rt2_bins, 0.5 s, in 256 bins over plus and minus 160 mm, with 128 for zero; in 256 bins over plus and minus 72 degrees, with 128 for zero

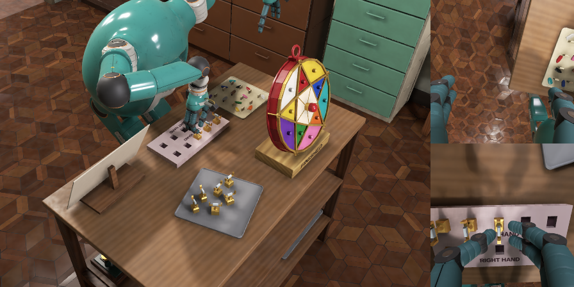R 376 -201 82, 0 -3 -100, -12 -99 3, 17, tips 0 -18 145, 12 16 147, -12 16 147. L 362 379 211, 1 0 -100, 0 -100 0, 126, tips 0 75 145, 12 -74 147, -12 -74 147. Base. Camera 994 -1187 1090, -35 64 -68, 87 50 2

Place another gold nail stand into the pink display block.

0 183 65 144 129 128 156 221 128 128 128 128 128 128 128 128 128 128 128 128 128 128 128 0 128 128 128 128 128 128 128 128 128 128 128 128
